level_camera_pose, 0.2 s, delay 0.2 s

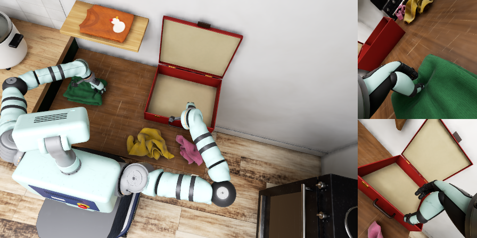R 162 993 439, 0 100 -1, 23 1 97, 52, tips 12 7 105, 18 72 105, 3 72 105. L -310 1220 655, -18 98 5, -96 -19 23, 2, tips 15 -35 102, 19 -50 105, 3 -49 105. Base. Camera 2036, 11 92 38, 99 -12 0
R541748360500600499523501597052t500500500i500500500m500500500 L423805414482598505404481523002t500500500i500500500m500500500 B500500500

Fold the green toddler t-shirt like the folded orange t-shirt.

R540748360500600499523501597053t500501500 L421796414484599503404484523000t501477488i497519492m501509496
